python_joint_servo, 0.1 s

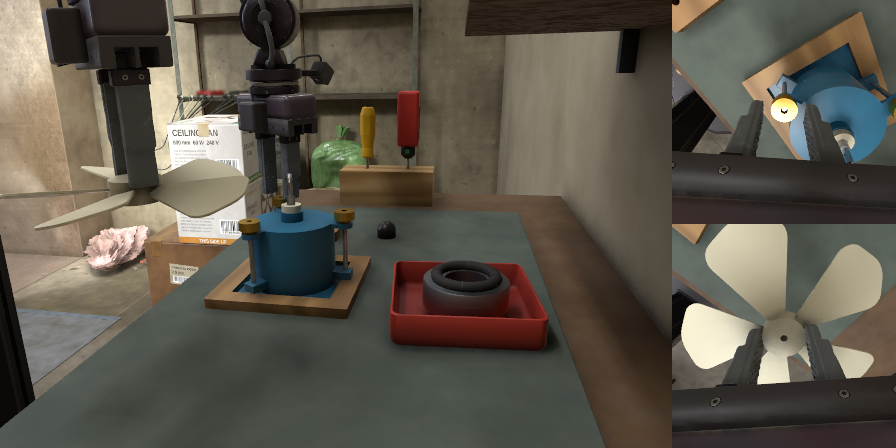R joints 87 57 -104 114 -75 -8 101, 410 -236 1059, 0 0 -100, 71 -70 0, 38. L joints 92 15 -126 95 -54 -1 -136, 426 61 976, 0 1 -100, 81 -58 -1, 37. Torso joints 931. Base. Camera 656 -604 1131, -22 93 -29, 98 22 -3
right.servo_j([1.515, 0.988, -1.808, 1.984, -1.317, -0.147, 1.759])
right.gripper.move(0.038)
left.servo_j([1.603, 0.257, -2.203, 1.660, -0.951, -0.023, -2.373])
left.gripper.move(0.037)
torso.move(0.931)
base.move(0.000, 0.000, 0.000)

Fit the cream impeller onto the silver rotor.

right.gripper.move(0.029)
left.servo_j([1.624, 0.268, -2.152, 1.660, -1.007, 0.002, -2.242])
